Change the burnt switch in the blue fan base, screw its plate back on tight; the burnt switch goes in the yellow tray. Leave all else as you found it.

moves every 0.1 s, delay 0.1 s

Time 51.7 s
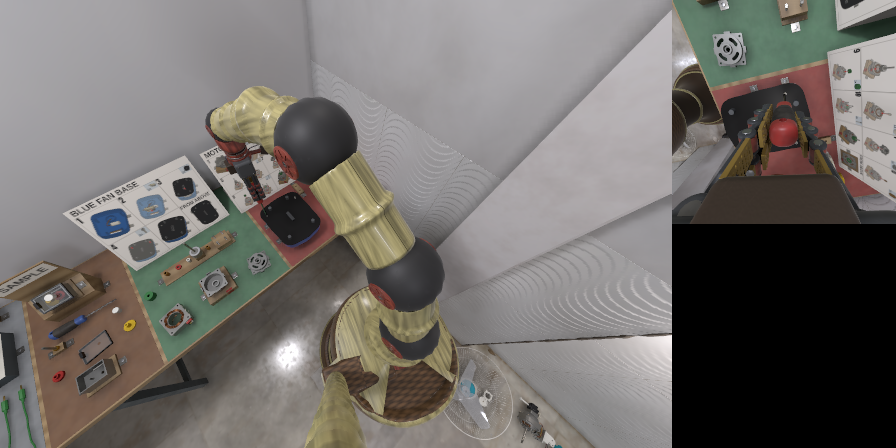C560 R428663379500600500469500595030e496549310

R501498497500563500500
R500498498500563501500
R500498498500563501500
R500498498499564500500
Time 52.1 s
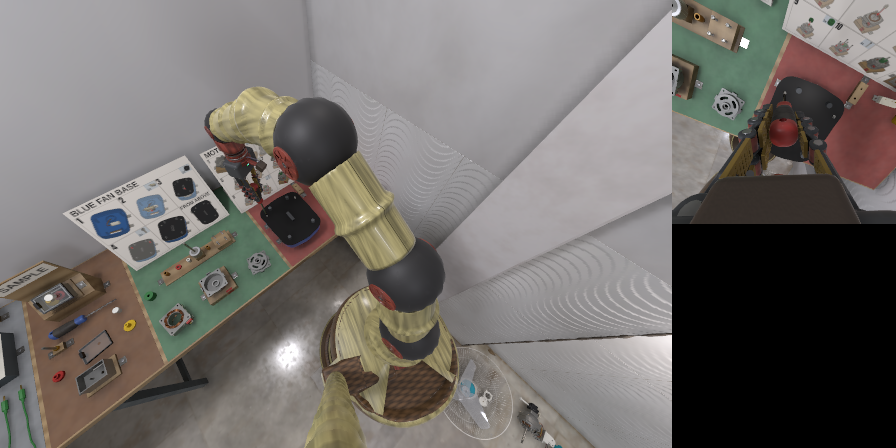C560 R428663378500600500545500589030e496549310

R500498499499564500500
R499498500500563500500
R499498500500563501500
R500498500500563501500
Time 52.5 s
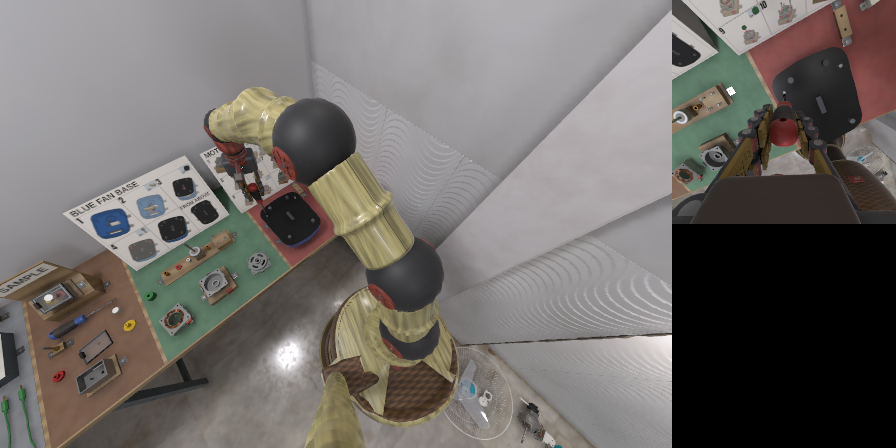C560 R427663378501600500598499520030e495550310

R500498500500563500500
R500498501500563500500
R500498501500563500500
R501498501500563500500
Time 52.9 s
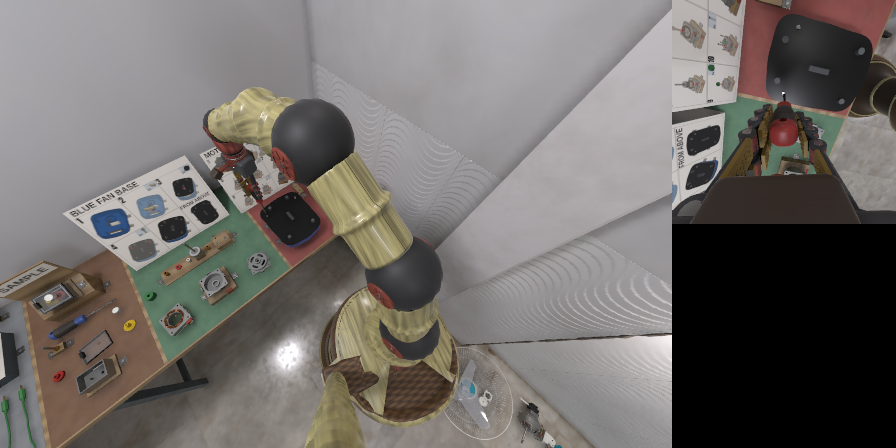C560 R427663379500600500577500436030e495550310

R502498501500559500500
R502498500500539500500
hold
hold
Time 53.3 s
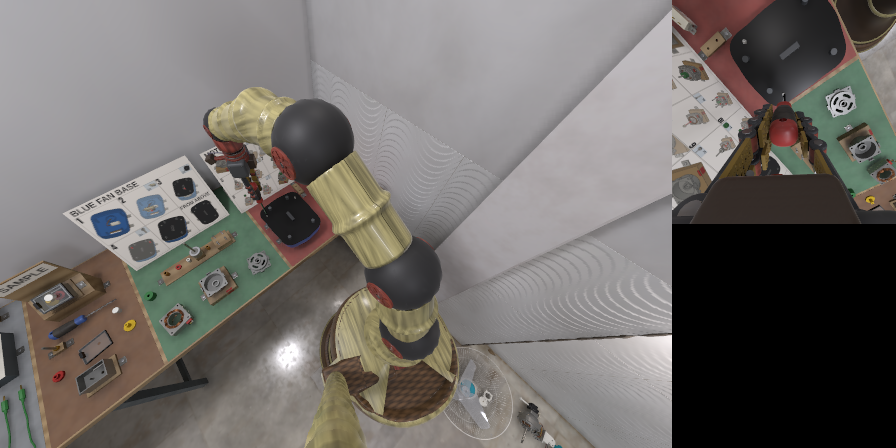C560 R427663379500600500508500400030e495550311

R501498499501500500500
hold
hold
R501498500
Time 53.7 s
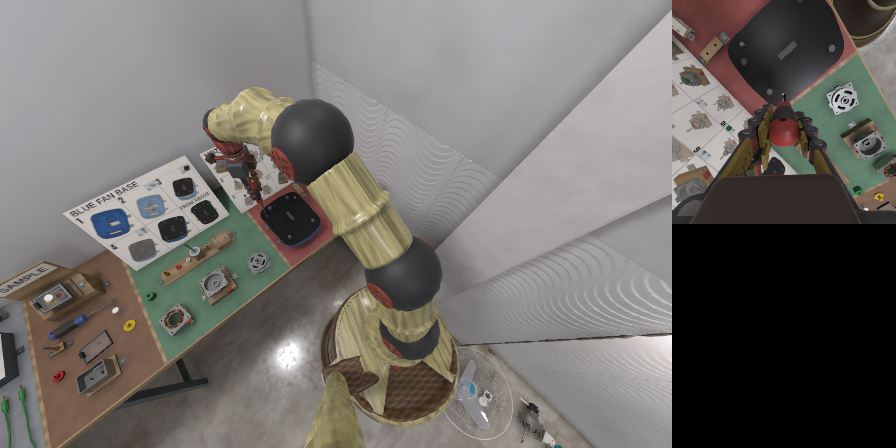C560 R427663379500600500508500400030e495550310

R500500500
R500503500
R500506499500496500500
R501504498500476500500
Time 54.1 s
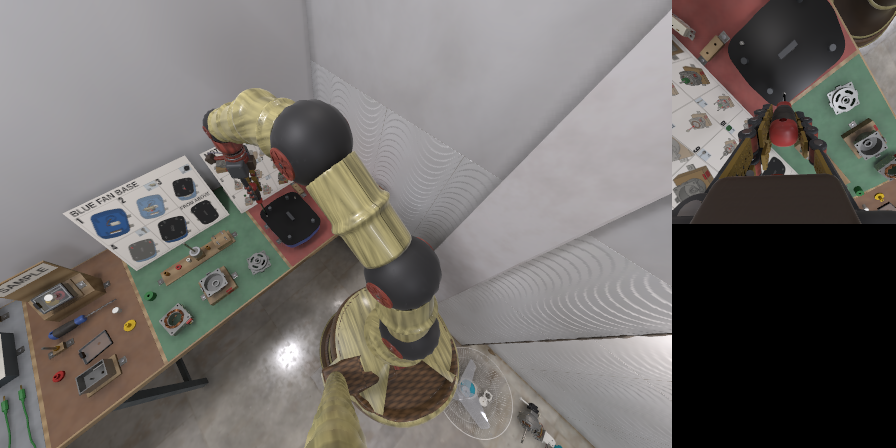C560 R426665380500600500508500400030e494551311

R502502497500453501500
R503501497500439501500
R503500497500436500500
R503500498500436500500
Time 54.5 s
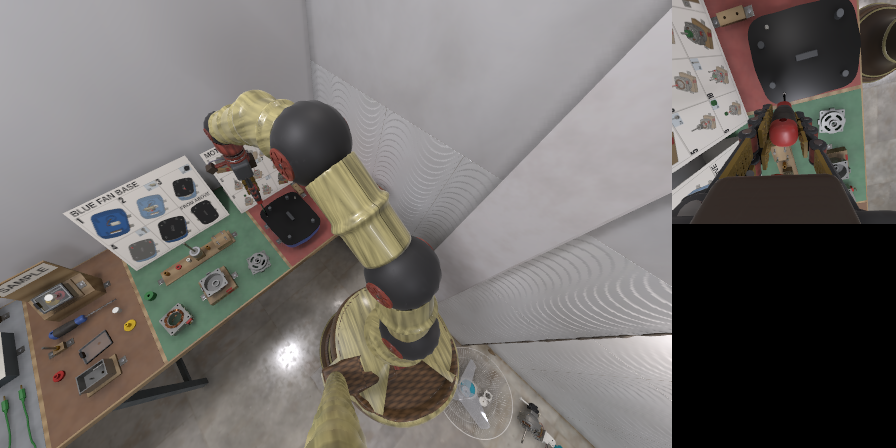C560 R426665379500600501559500419030e494551311

R504500498500437500500
R505500498500437500500
R505500498500436500500
R504500499500436500500
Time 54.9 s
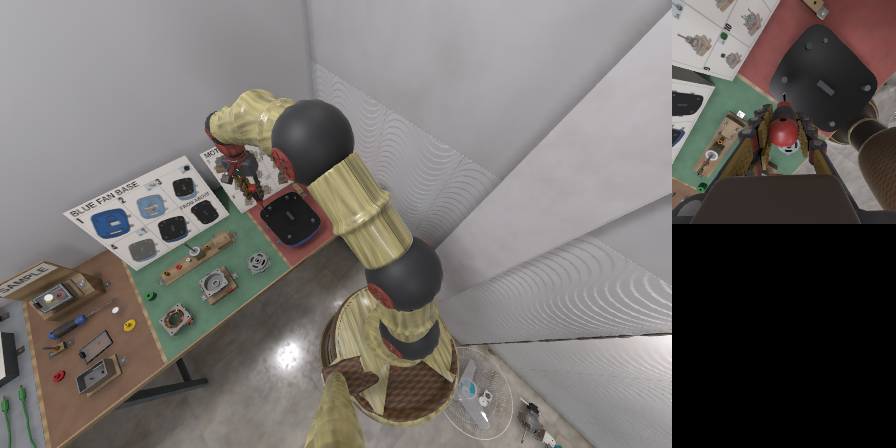C560 R427665379500600500600500506030e495550311

R504500499500436499500
R504500499500436499500
R504500500500436500500
R504500500500437500500
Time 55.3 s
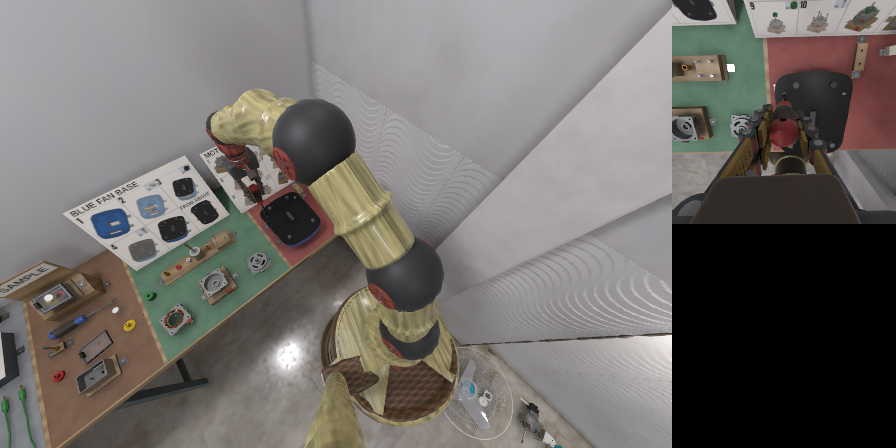C560 R428665379500600500566500575030e495550310

R503500500500437500500
R502500500500436500500
R502500500500436500500
R502500500500436500500
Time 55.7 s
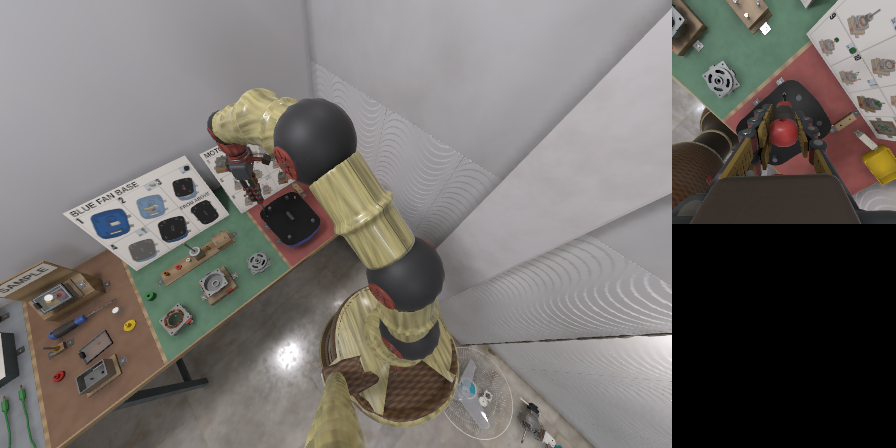C560 R428665379500600500482500598030e495550311

R501500500500436500500
R501500500500436500500
R500500500500436499500
R500500499500437500500
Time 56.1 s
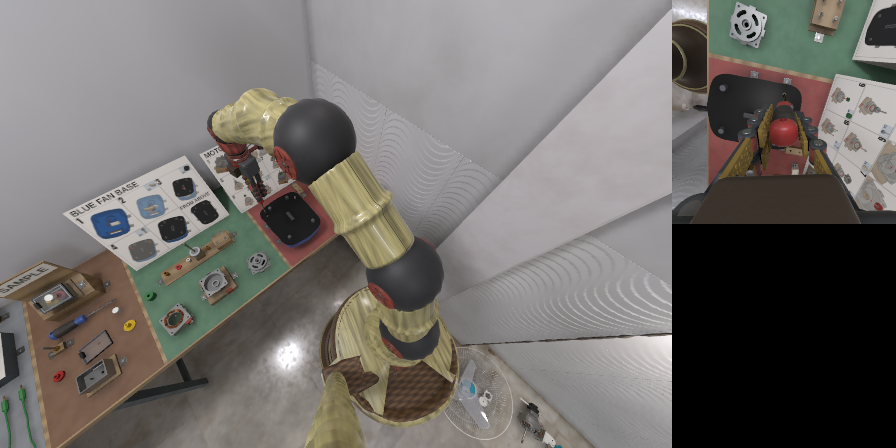C560 R428665380500600501407500537030e495550311

R500500499500441500500
R502500499499461500500
hold
R502500498499497500500
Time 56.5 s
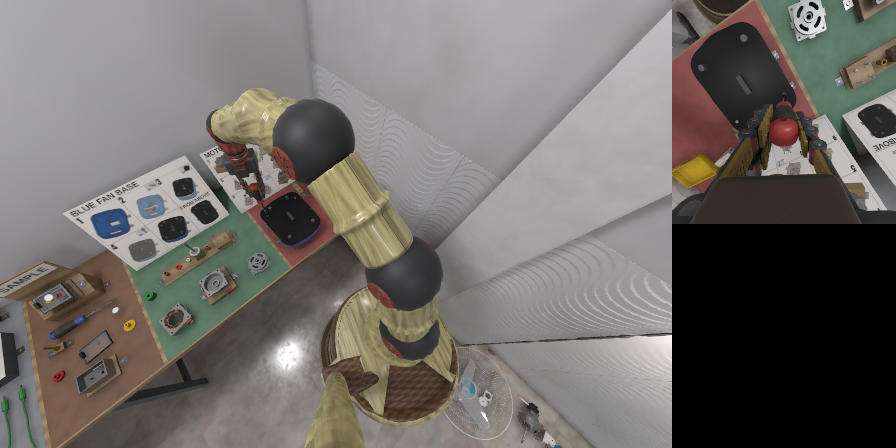C560 R427665380500600501404500473030e495550311

hold
R502500498
R502499498
R502495498
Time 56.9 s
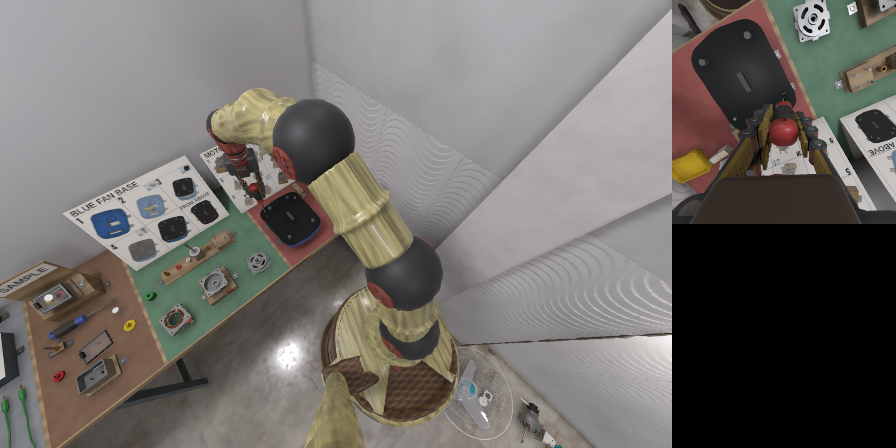C560 R427665380500600501405500470030e495550311

R502491498499504500500
R503490498499525500500
R503493499499548500500
R503497499500560500500
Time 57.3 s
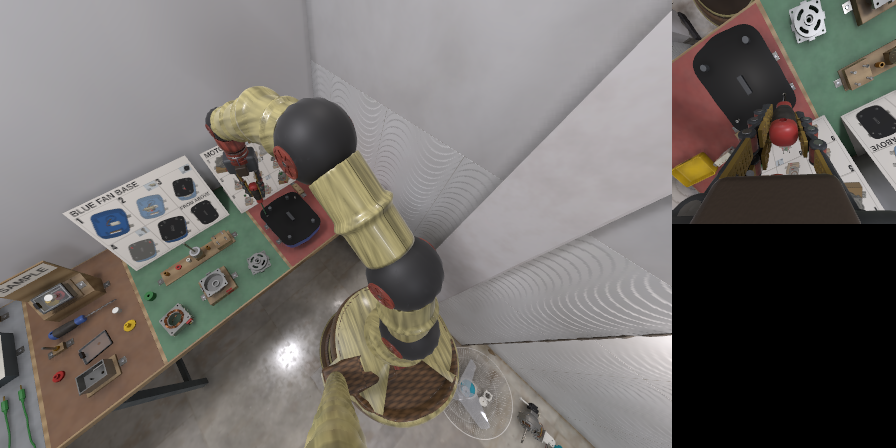C560 R428663380500600500400500493030e496550311

R502498499500562500500
R502498498500563500500
R501498497500563500500
R501498497500563500500
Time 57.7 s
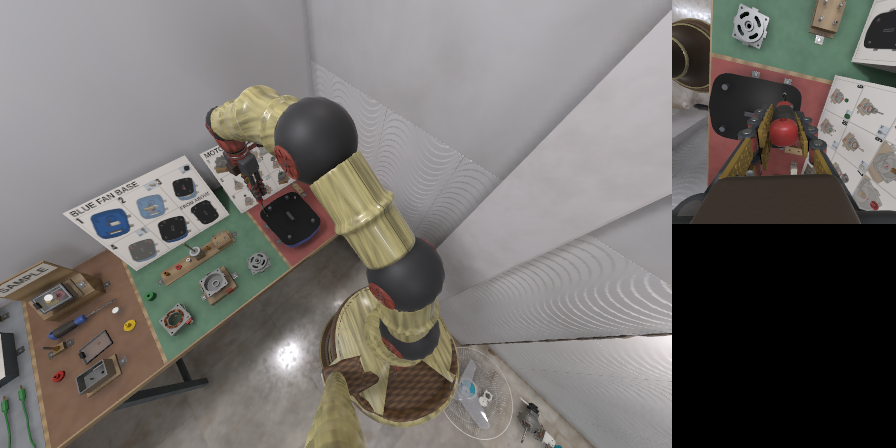C560 R428663380500600500424500564030e496549310

R501498497500563500500
R501498498499563500500
R500498498499563500500
R499498498500563500500
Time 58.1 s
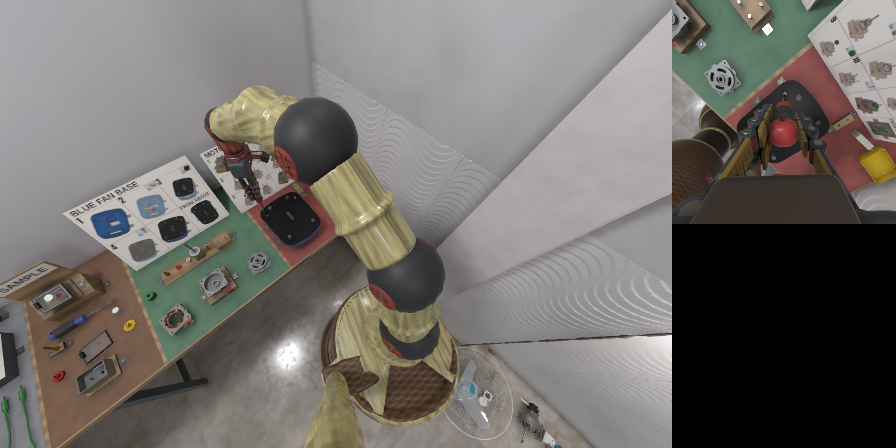C560 R428663379500600500502500600030e496549310

R499498498500563500500
R499498498500564501500
R500498499500564501500
R500498499500563500500
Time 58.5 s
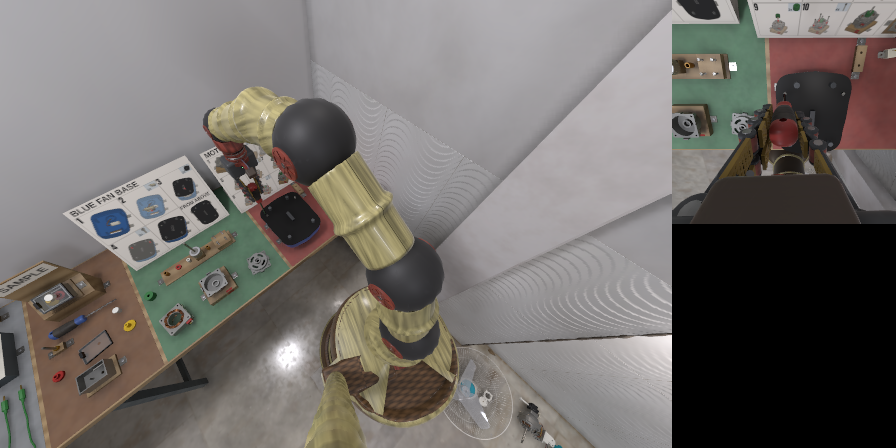C560 R427663378500600500586500551030e496549310

R499498499500563500500
R499498500500563500500
R500498501500563501500
R501498501500563501500
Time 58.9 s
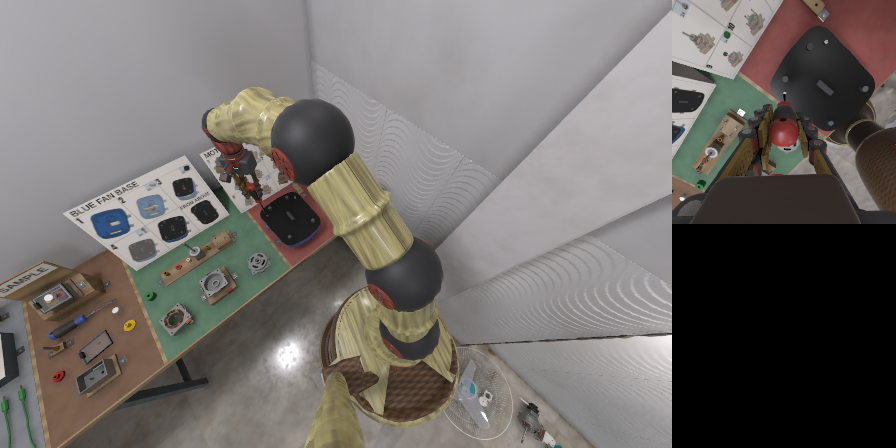C560 R426663378500600500597500475030e495550310

R501498501500563500500
R501498501500563500500
R501499501500559500500
R502503500500539500500
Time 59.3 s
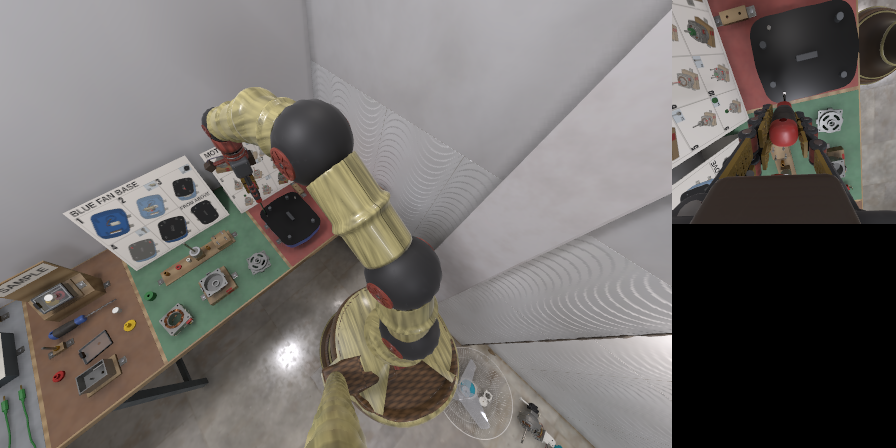C560 R426663379500600500541500409030e495550311

R502507499500512500500
R502506498500478500500
R502502497500452500500
R502501497500439500500
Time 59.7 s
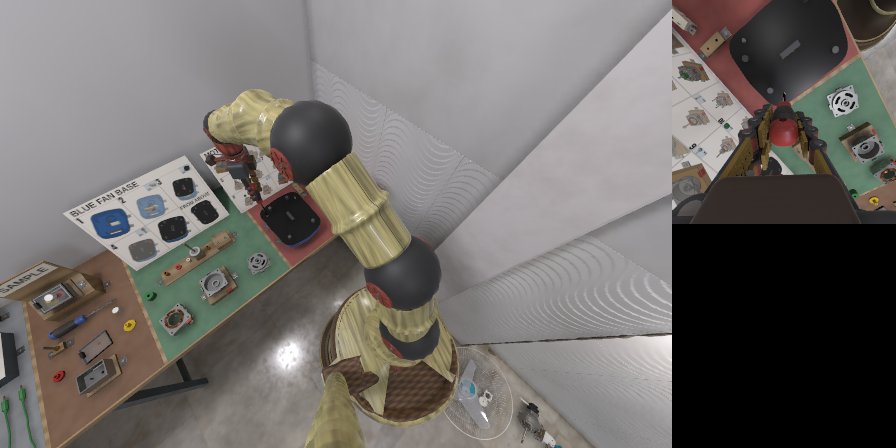C560 R426665380500600500520500402030e494551311

R503500497500436500500
R504500498500436500500
R504500498500436500500
R504500498500436500500
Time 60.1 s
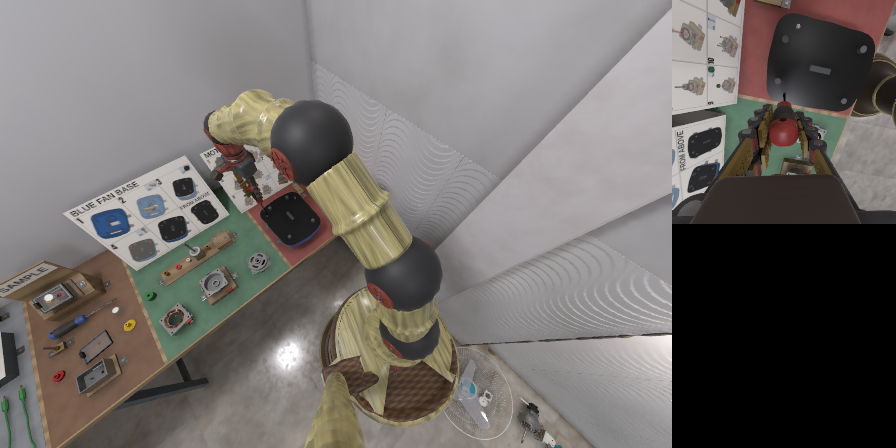C560 R426665379500600500588500452030e495550311

R504500498500436500500
R504500499500436500500
R504500499500436500500
R504500499501436500500
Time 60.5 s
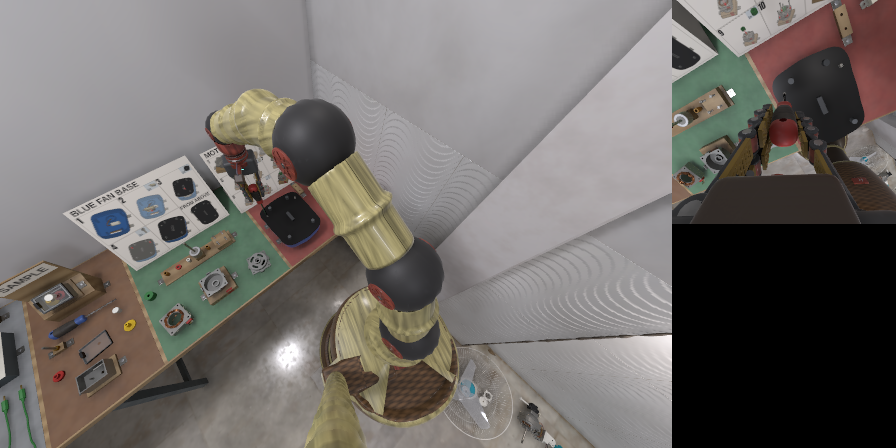C560 R427665379500600500587500549030e495550311

R504500500501436500500
R503500500500435500500
R503500501500435499500
R502500501500436500500
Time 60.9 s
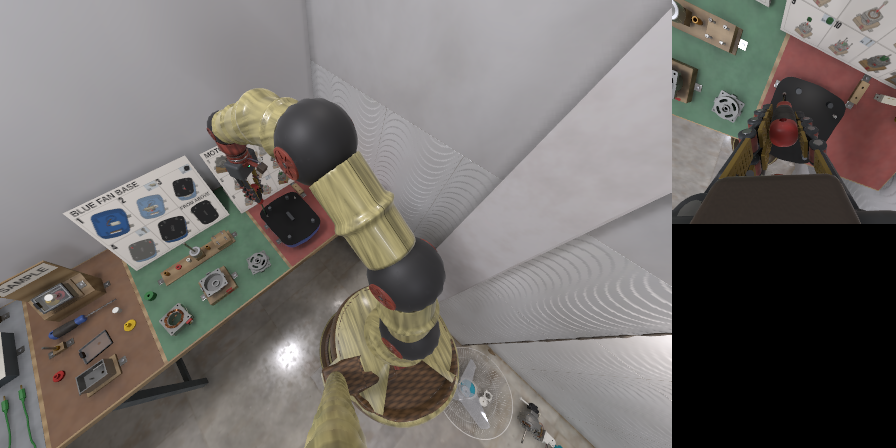C560 R428665379500600500515500599030e495550311

R502500500500436500500
R502500500500436500500
R501500500500436500500
R501500500500436500500
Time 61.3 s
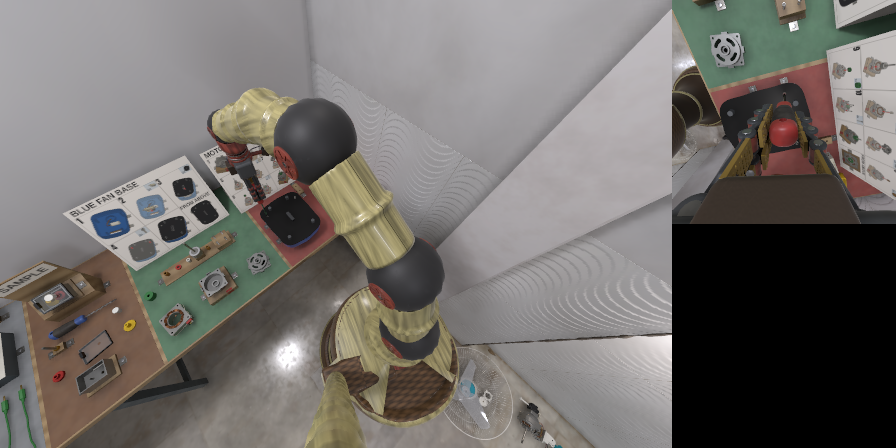C560 R428664380500600500432500574030e495550311

R500500499500436500500
R500500499500436500500
R500500499500440499500
R501500499499460500500
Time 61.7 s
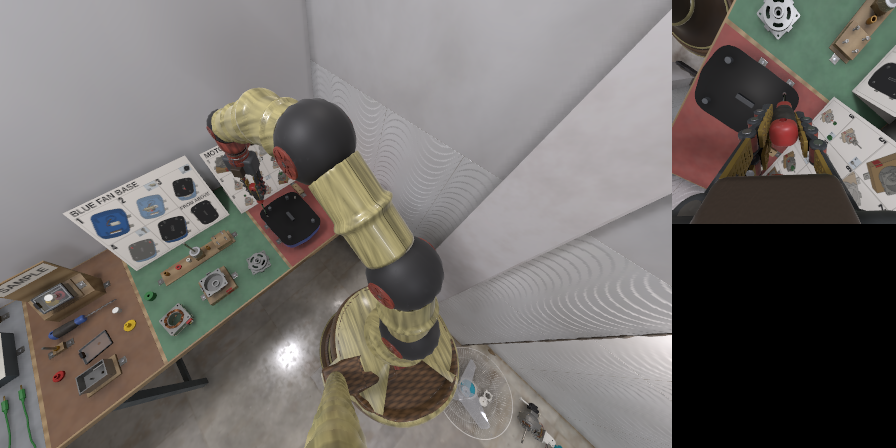C560 R428664380500600501400500494030e495550311

hold
hold
hold
R502495498
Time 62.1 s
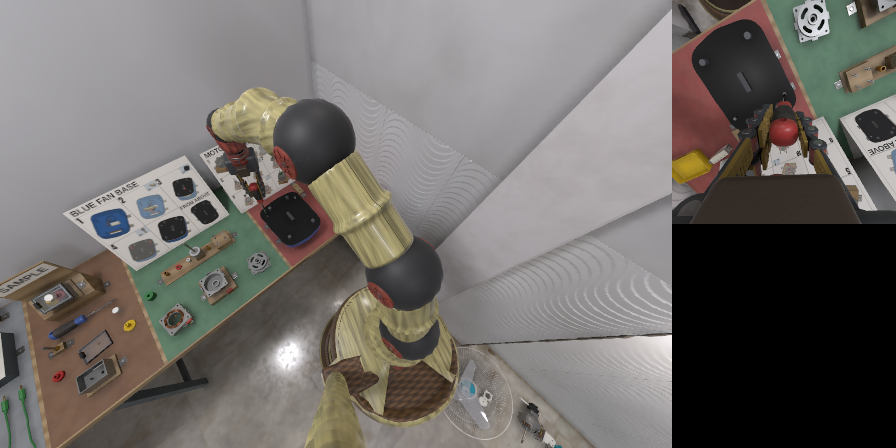C560 R427664380499600500404500470030e495550311

R502491498500503499500
R503490498499524500500
R503493498499548500500
R503497499500561500500
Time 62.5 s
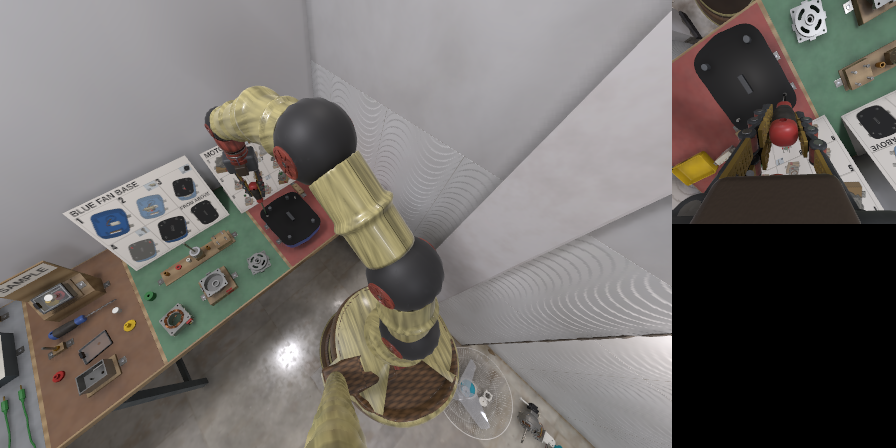C560 R428662380500600500400500492030e496549311

R502498498500563500500
R501498497500563500500
R501498497500563500500
R501498498500563500500
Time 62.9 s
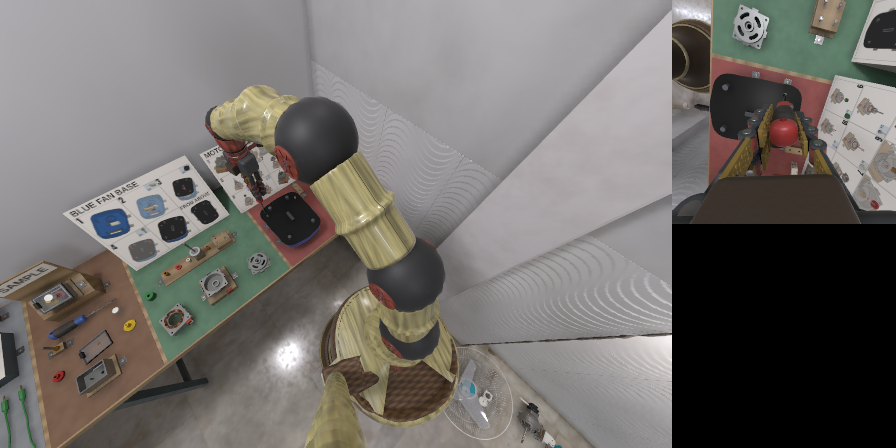C560 R428662379500600500431500573030e496549310

R501498498500563500500
R501498498500563500500
R500498497500563500500
R499498497500563501500
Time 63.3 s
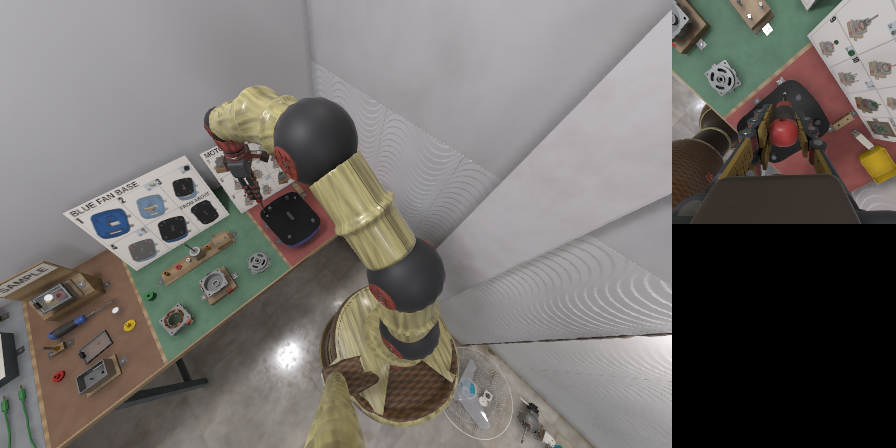C560 R428662379501600500514500599030e496549310

R499498498500563501500
R500498499499563501500
R500498499499563500500
R499498499500563500500
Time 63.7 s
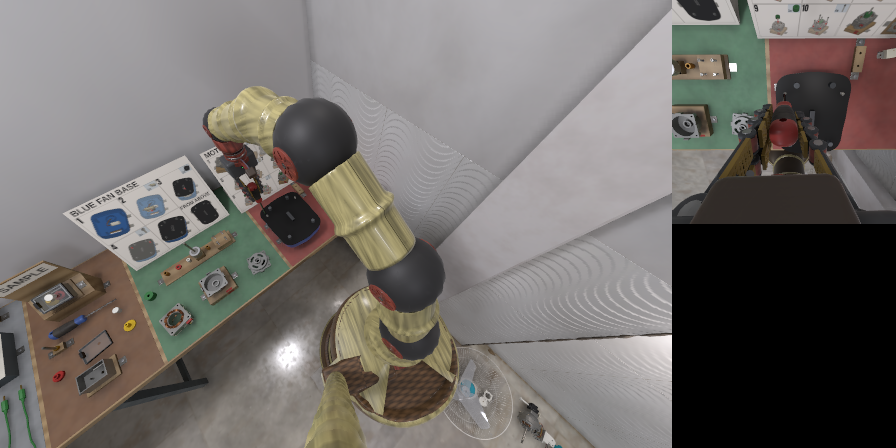C560 R427662378500600500586500551030e496549310

R499498499500563500500
R500498500500564501500
R500498501500564501500
R501498501500563500500
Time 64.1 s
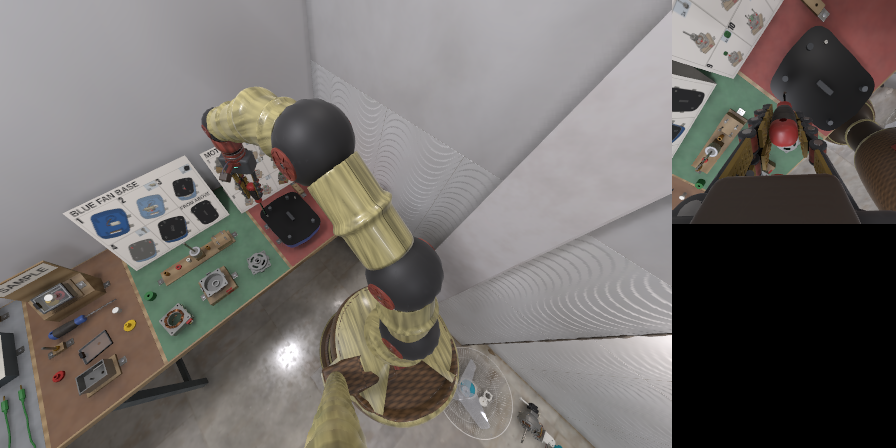C560 R426663379500600500593500464030e495550310

R501498501500563500500
R501498501500563500500
R501499501500559500500
R501503500500538500500
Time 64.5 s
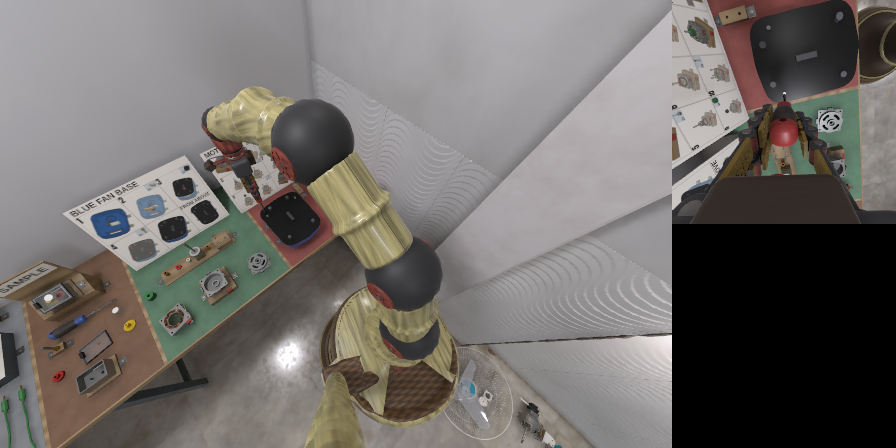C560 R426663379500600500531500405030e495550311

R502507499500512500500
R502506498500478500500
R502502497500452500500
R503501497500439500500
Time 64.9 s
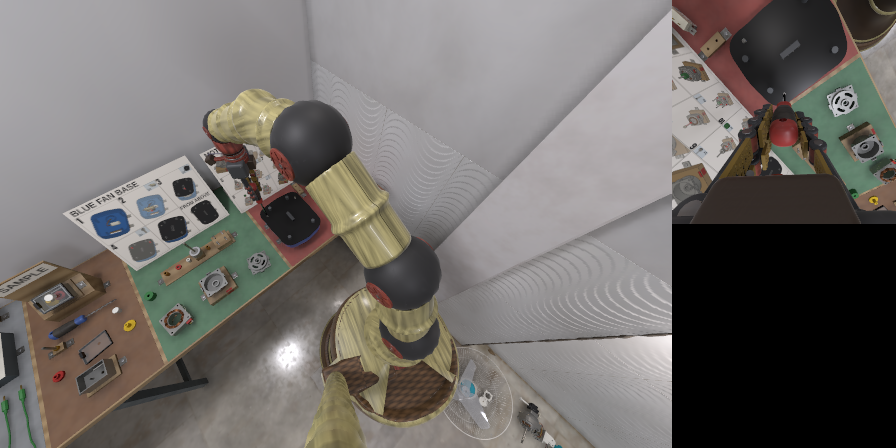C560 R426664379500600500530500404030e494551311

R503500497500436500500
R504500498500436500500
R504500498500436500500
R504500498500436500500
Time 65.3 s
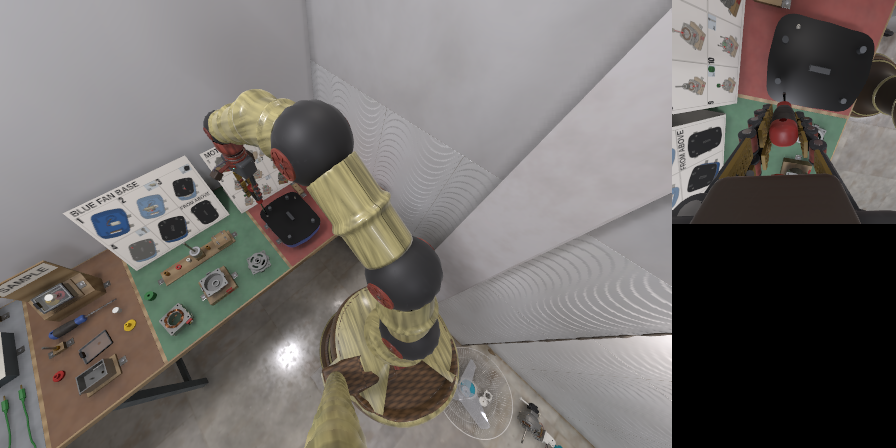C560 R427664379500600500593500463030e495550311

R504500498500436500500
R504500499500436500500
R504500499500436500500
R504500500500436500500
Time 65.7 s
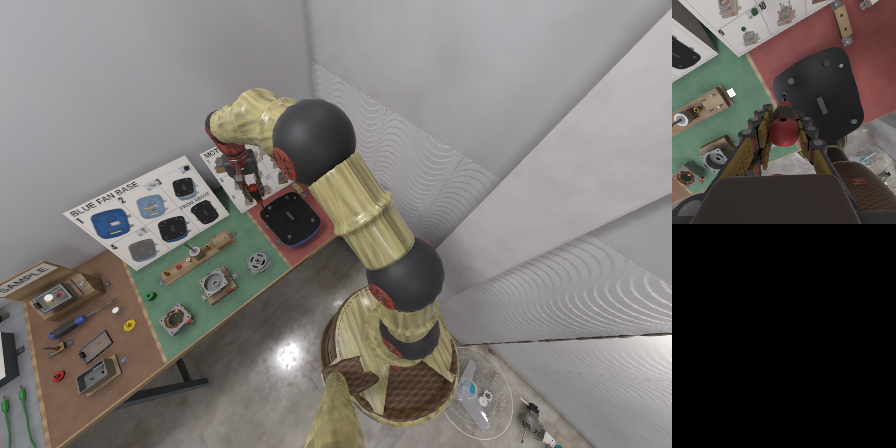C560 R427664379500600500587500550030e495550310

R504500500501436500500
R503500500500436500500
R503500500500436499500
R502500500500436499500
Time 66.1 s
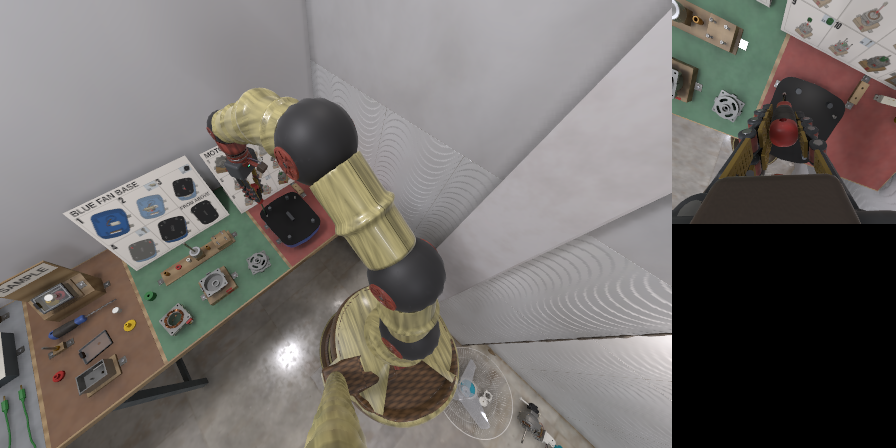C560 R428664379500600500515500599030e495550311

R502500500500436500500
R502500500500436500500
R501500500500436500500
R501500500500436500500
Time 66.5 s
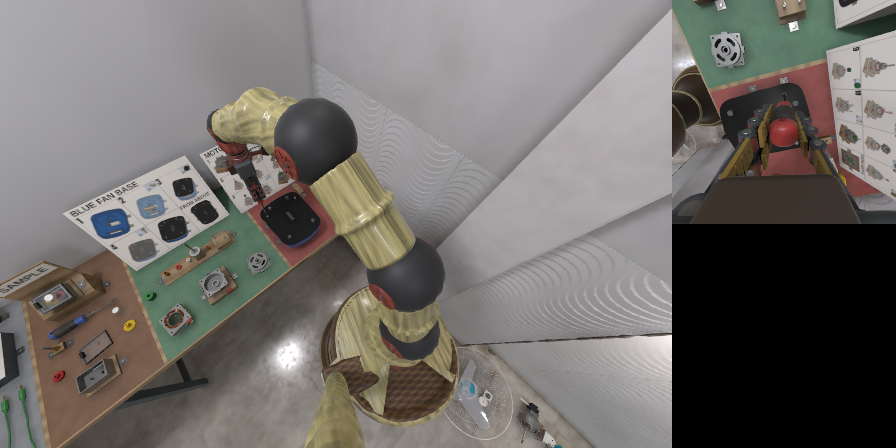C560 R428664380500600501432499573030e496550310

R500500500500436499500
R500500500500436499500
R500500499500441499500
R502500499499461500500
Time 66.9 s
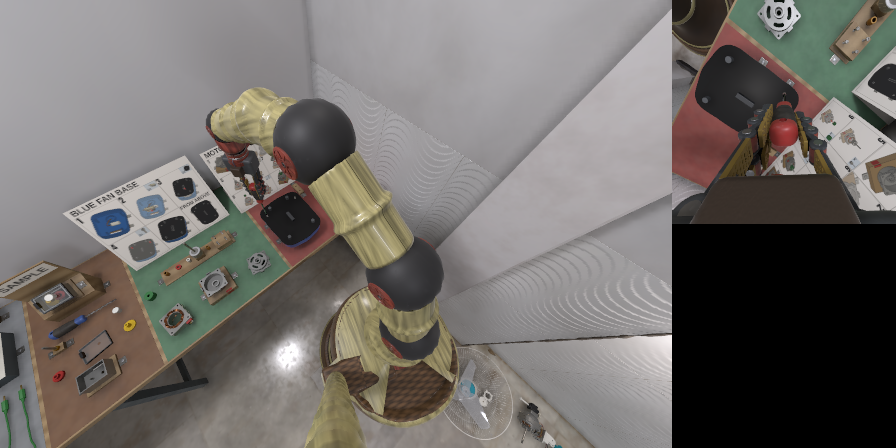C560 R428664380500600501400500504030e495550311

hold
hold
R502500498
R502499498
